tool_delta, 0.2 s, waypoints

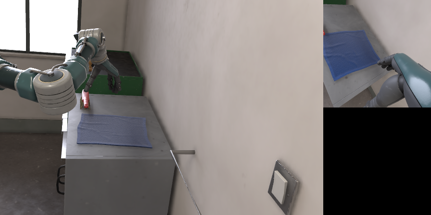R -176 457 1294, -20 98 4, 70 11 71, 96, tips 15 -12 123, 21 106 124, 4 106 125, -13 107 122, -28 104 102. Camera 1650, 4 36 93, 99 -12 0

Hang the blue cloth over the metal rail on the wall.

R516531538507507514500
